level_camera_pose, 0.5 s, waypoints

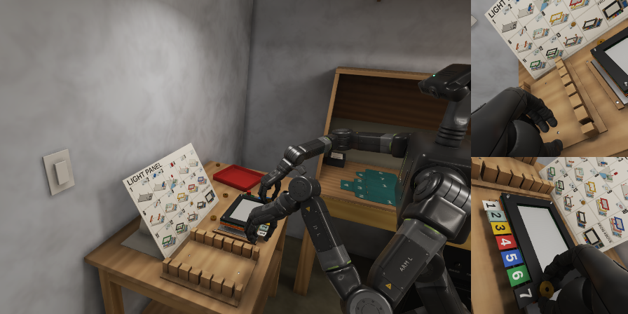R 184 599 1008, 0 100 0, -95 0 -31, 17, tips 13 31 124, 24 63 125, 6 63 125, -10 42 57, -22 41 52. L 111 532 672, 0 100 0, 97 0 -24, 18, tips 15 -30 125, 21 -63 125, 4 -64 126, -13 -64 121, -27 -65 109. Base. Camera 656, 2 37 93, 100 -6 0
R546650502500600500405500469017t500500500i500500500m500500500r500500500l500500500 L528633418500600500597500476018t500500500i500500500m500500500r500500500l500500500 B500500500

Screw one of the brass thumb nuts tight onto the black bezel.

R546649502500600500400500507002t505518494i498490497m499493497r500501499 Lm500501500
